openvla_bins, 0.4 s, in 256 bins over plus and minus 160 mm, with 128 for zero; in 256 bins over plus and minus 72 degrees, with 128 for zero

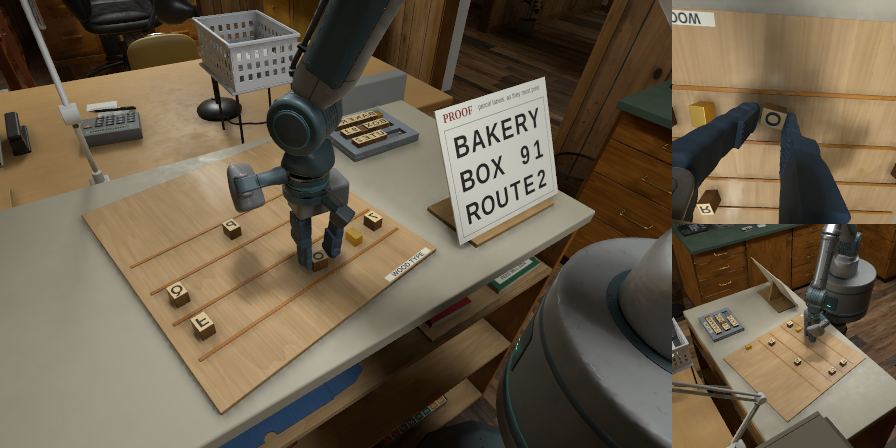R -46 54 670, -3 76 65, -87 30 -39, 32. Base. Camera 514, 3 -75 -66

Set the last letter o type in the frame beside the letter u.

128 129 129 128 128 129 53 128 128 128
